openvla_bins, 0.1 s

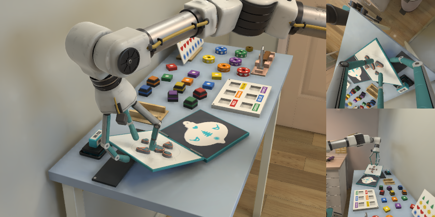R -56 86 967, 25 69 68, -94 0 34, 54, tips 0 -31 199, 33 19 199, -27 16 199. Base. Camera 648, 0 -87 -50

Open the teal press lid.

128 135 131 128 128 128 90 128 128 128 128 127 129 128 128 128 128 128 128
